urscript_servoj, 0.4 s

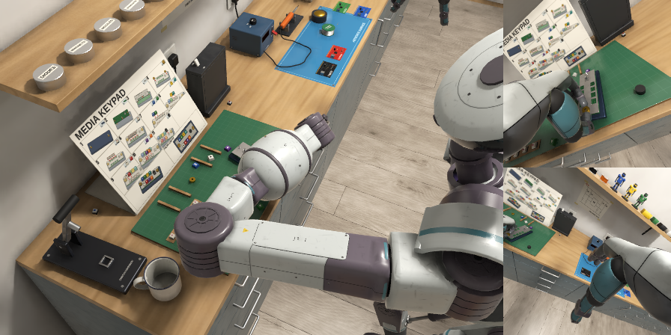R joints 102 132 -47 130 112 -70 12, 327 -561 405, 0 0 -100, 100 -9 0, 119, tips 21 -14 152, 30 130 154, 6 130 155. L joints 111 17 -100 120 44 -95 108, 579 -130 41, 0 1 -100, -100 -6 0, 4, tips 24 -40 134, 27 -75 136, 9 -54 93. Torso joints 439. Camera 262 696 1097, 27 -58 -77, -90 -43 1
servoj([1.7788, 2.2979, -0.8163, 2.2636, 1.9509, -1.2269, 0.2047]) # right
rq_move(0) # right
set_thumb([0.021, -0.014, 0.152]) # right
set_index([0.030, 0.130, 0.154]) # right
set_middle([0.006, 0.130, 0.155]) # right
servoj([1.9339, 0.2927, -1.7426, 2.0920, 0.7646, -1.6588, 1.8886]) # left
rq_move(246) # left
set_thumb([0.024, -0.040, 0.134]) # left
set_index([0.027, -0.075, 0.136]) # left
set_middle([0.009, -0.054, 0.093]) # left
set_torso([0.439])

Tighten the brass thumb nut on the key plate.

servoj([1.7793, 2.2982, -0.8135, 2.2633, 1.9526, -1.2282, 0.2050]) # right
servoj([1.9635, 0.3490, -1.7685, 2.1192, 0.7414, -1.4851, 1.7016]) # left
rq_move(255) # left
set_thumb([0.025, -0.045, 0.131]) # left
set_index([0.028, -0.071, 0.133]) # left
set_middle([0.009, -0.053, 0.089]) # left
